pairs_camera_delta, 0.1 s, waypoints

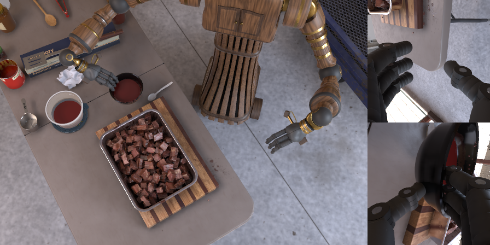R -329 -173 2109, 77 48 42, 53 -11 -84, 2, tips 0 -12 144, 23 11 147, 0 7 146, -23 12 148. L 377 95 1891, -67 51 54, 62 -1 78, 40, tips 0 29 145, 23 -29 146, 0 -28 147, -23 -28 147. Camera 2868, -1 -37 -93

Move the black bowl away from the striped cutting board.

R: position x=-13 y=+3 z=+23 rotation rx=-0.4 ry=+0.6 rz=+1.8 grip=-1 thumb thumb_x=+0 thumb_y=+23 thumb_z=-11 index index_x=+0 index_y=-19 index_z=-10 middle middle_x=+0 middle_y=-16 middle_z=-9 ring ring_x=+0 ring_y=-21 ring_z=-10 | L: position x=+1 y=+0 z=+0 rotation rx=-0.1 ry=-0.1 rz=+0.2 grip=+1 thumb thumb_x=+0 thumb_y=+1 thumb_z=+0 middle middle_x=+0 middle_y=+0 middle_z=-1 ring ring_x=+0 ring_y=+0 ring_z=+0
